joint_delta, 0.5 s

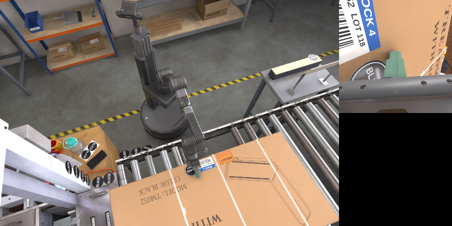R joints 28 57 42 0 33 -89, 774 -457 887, 66 -35 -67, 58 -32 75, 0. Torso joints 283. Base. Camera 911 -749 2158, -38 34 -86, 73 68 -6

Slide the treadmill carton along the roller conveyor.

R501513493489506510500 B432377500
